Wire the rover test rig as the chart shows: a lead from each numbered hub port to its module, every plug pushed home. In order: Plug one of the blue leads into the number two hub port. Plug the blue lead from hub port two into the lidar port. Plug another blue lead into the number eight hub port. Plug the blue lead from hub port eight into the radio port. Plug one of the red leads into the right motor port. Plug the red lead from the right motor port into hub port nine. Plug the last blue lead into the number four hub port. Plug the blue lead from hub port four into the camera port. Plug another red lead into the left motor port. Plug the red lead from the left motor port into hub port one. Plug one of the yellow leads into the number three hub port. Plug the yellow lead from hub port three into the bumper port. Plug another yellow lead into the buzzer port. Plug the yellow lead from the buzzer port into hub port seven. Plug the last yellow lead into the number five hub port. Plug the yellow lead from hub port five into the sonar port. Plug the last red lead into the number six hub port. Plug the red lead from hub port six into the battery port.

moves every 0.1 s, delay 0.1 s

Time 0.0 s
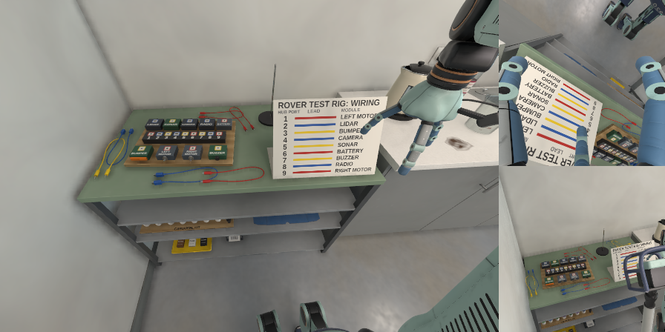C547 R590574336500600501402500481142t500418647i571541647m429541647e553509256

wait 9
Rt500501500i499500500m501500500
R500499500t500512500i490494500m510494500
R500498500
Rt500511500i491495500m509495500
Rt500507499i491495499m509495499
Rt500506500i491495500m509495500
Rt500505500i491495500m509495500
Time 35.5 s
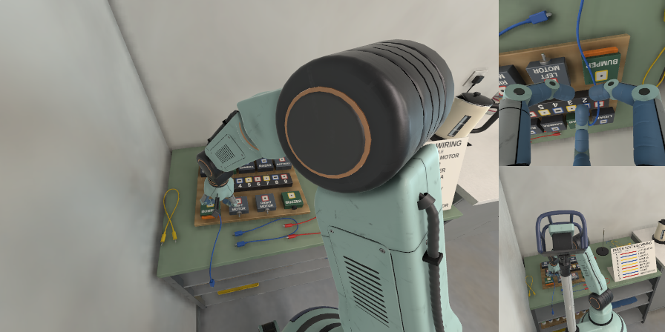C547 R474643339490598519416482551022t500481632i516509633m484509633e523521282

R495512459501517501500
R496512460501516501500
R496512462501515502500
R496513462501515503500
R497513463500515503500
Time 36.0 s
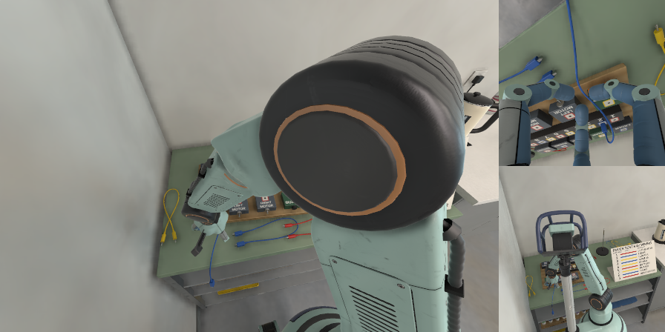C547 R472650314495597524437478575022t500481632i516509633m484509633e518519273

R497513463500514503500
R497514464500514503500
R498515465500514504500
R498517467500514504500
R497518469500514504500
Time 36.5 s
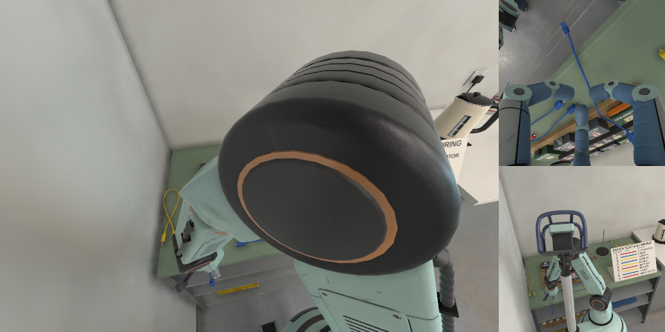C547 R471657297496596526458475587022t500481632i516509633m484509633e513519268

R496521471499514504500
R496524476499513503500
R496531480499514503500
R495532486499513504500
R496521492499508503500
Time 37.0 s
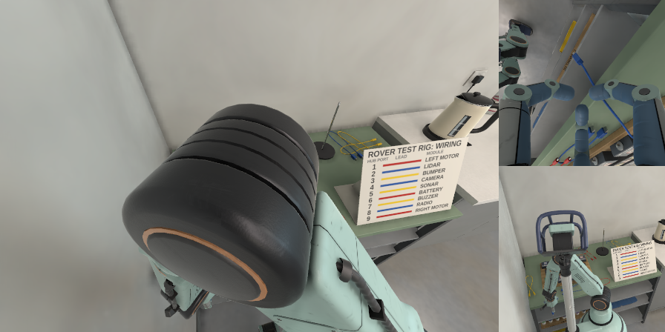C547 R468673282497596526486474595022t500481632i516509633m484509633e495529266

R499506498499503501500
hold
hold
hold
hold
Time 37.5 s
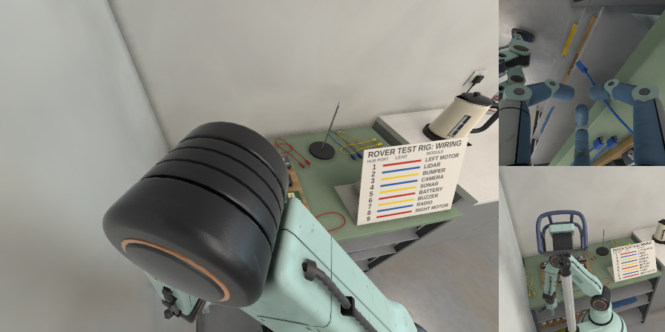C547 R468675282497597525489474596022t500481632i516509633m484509633e494531266

R499511503
R499522507499499500500
R498525509498499500500
R498525509
R498524508499499501500
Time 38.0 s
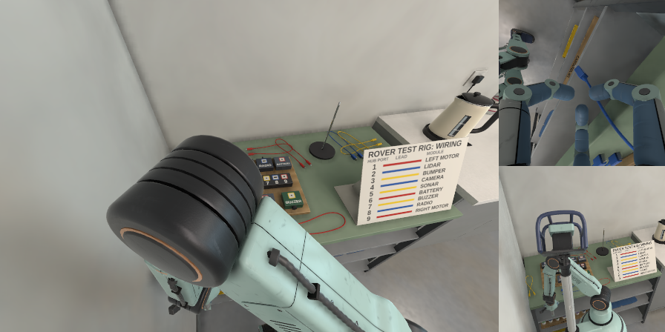C547 R468684285497597524488476596022t500481632i516509633m484509633e489537270

R499522507
R499514505499499500500
hold
hold
hold
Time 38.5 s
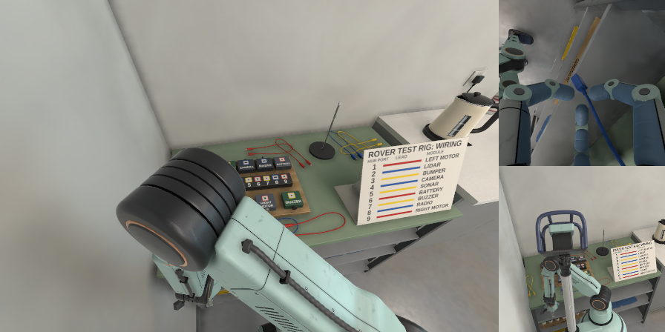C547 R467692287497597522486478597022t500481632i516509633m484509633e484545275

R499503500501501500500
R499507500502502500500
R499509500503502499500
R499509500503502499500
hold
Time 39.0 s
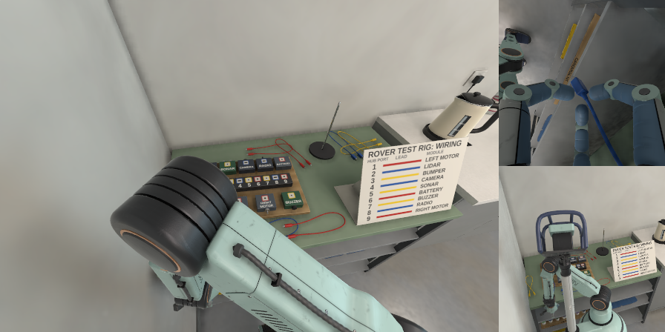C547 R467695287499597526489474596022t500481632i516509633m484509633e481549274

hold
hold
Rt500505500i496497500m504497500
R500501500
Rt500505500i495497500m504497500
Rt500504500i495498500m505498500
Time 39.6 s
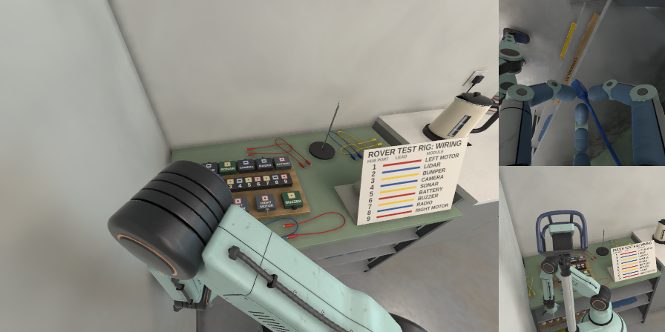C547 R467696287499596526489474596015t500485632i513507633m486507633e481549274

Rt500504500i495498500m505498500
Rt500504500i495498500m505498500
Rt500504500i495497500m505497500
Rt500504500i500500499m500500499
Rt500501499i496498497m504498497
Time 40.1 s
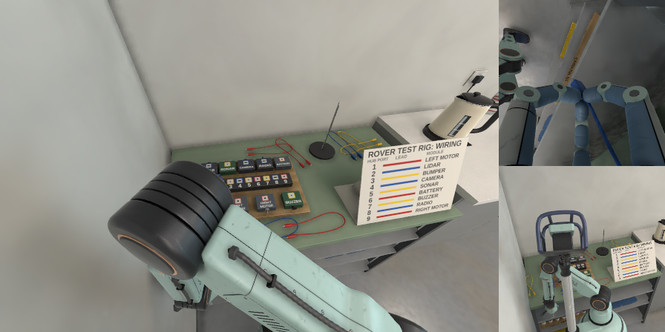C547 R467696287499596526489474596005t500490633i509505634m490505635e481549274

Rt500505496i491495493m509495493
Rt500506495i487493491m513493491
Ri487494490m514493490
hold
Rt500506496
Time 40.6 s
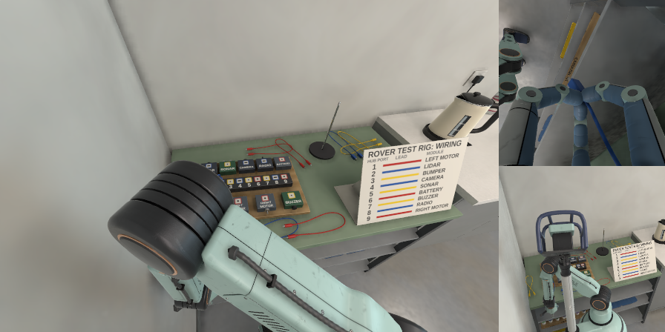C547 R467696287499596526489474596002t500493631i509503633m491503633e481549274

hold
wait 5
R500498499
R500494498
R500490497
R501487497
